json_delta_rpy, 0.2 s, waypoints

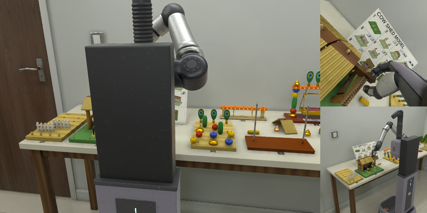R 328 134 932, 0 0 -100, 98 -18 0, 26, tips 13 20 104, 20 59 105, 5 59 105, -9 34 56. Base. Camera -809 -209 1296, 93 17 -32, 17 -98 -3

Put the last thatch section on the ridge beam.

{"arm": {"position": {"x": -0.4, "y": -0.3, "z": 43.1}, "rotation": {"roll": -0.2, "pitch": 0.0, "yaw": 0.0}, "thumb": {"thumb_x": -0.1, "thumb_y": -0.2, "thumb_z": -0.1}, "index": {"index_x": 0.0, "index_y": -0.2, "index_z": -0.1}, "middle": {"middle_x": 0.0, "middle_y": 0.4, "middle_z": -0.2}, "ring": {"ring_x": -0.2, "ring_y": 0.0, "ring_z": -0.9}}, "base": {"forward": -0.4, "left": 0.1, "turn_left": 0.0}}
